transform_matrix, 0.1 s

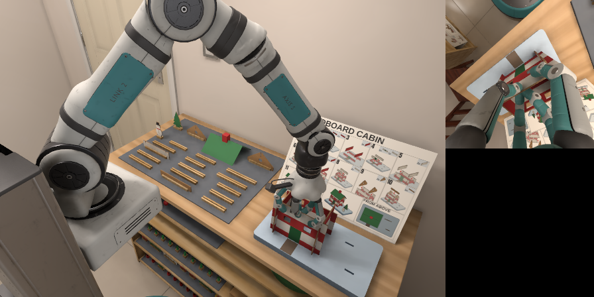R 419 -369 949, 0 0 -100, 100 -10 0, 2, tips 0 -6 146, 41 -13 147, 6 9 146, -7 9 145, -41 -13 147. Base. Camera -161 -499 1577, 67 45 -59, 55 -84 -1
matrix: 0.098 0.995 -0.004 0.419 0.995 -0.098 -0.005 -0.369 -0.005 -0.003 -1.000 0.949; gripper: 0.002; thumb: 0.000 -0.006 0.146; index: 0.041 -0.013 0.147; middle: 0.006 0.009 0.146; ring: -0.007 0.009 0.145; little: -0.041 -0.013 0.147
base: 0.000 0.000 0.000

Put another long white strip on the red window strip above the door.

gripper: 0.003; thumb: 0.000 -0.014 0.146; index: 0.040 -0.013 0.147; middle: 0.009 0.014 0.146; ring: -0.010 0.014 0.145; little: -0.040 -0.013 0.147
